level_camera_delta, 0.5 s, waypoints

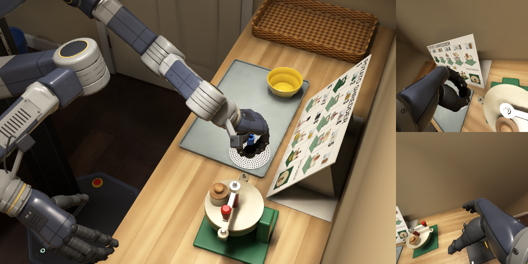R -209 777 433, 56 74 37, 55 1 -84, 96, tips 15 -12 123, 21 106 124, 4 106 125, -13 107 122, -28 104 102. L 105 952 727, -1 100 -1, -93 -1 -37, 22, tips 15 -26 124, 24 -63 125, 6 -64 126, -10 -43 56, -22 -42 51. Base. Camera 1997, -2 77 64, 100 3 0

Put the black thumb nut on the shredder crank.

L464484414500513500485t501489497i499506498m500507498r500500500l501501501 B500500500
